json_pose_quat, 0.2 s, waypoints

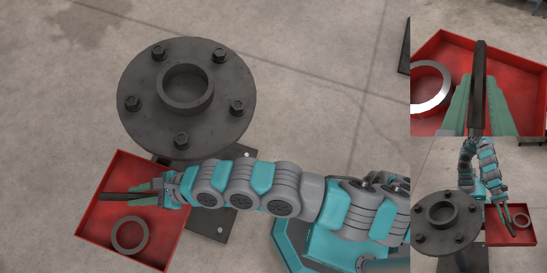R 666 255 845, 77 28 -58, 34 -94 0, 21. Camera 434 361 1666, 14 -36 -92, -93 -36 -1
{"arm": {"position": [0.666, 0.255, 0.845], "rotation": [0.079, -0.874, -0.154, -0.454], "gripper": 0.021}}

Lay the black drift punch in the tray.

{"arm": {"position": [0.667, 0.254, 0.822], "rotation": [0.078, -0.875, -0.153, -0.454], "gripper": 0.000}}
